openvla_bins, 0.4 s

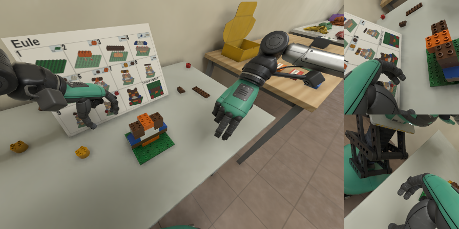R 165 40 375, -5 67 74, -66 53 -53, 55, tips 15 12 124, 24 81 125, 6 82 125, -10 40 66, -21 39 60. L -206 8 377, -4 68 73, -51 62 -60, 57, tips 14 -10 124, 24 -83 125, 6 -83 125, -10 -40 66, -21 -40 59. Base. Head -9 29. Camera 384, 5 -68 -73

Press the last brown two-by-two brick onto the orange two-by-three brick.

128 128 128 128 128 128 147 128 128 128 128 128 128 128 128 128 128 128 128 128 128 128 128 128 128 128 128 128 153 128 128 128 128 128 128 128 128 128 128 128 128 128 128 128 130 148 115 128 128
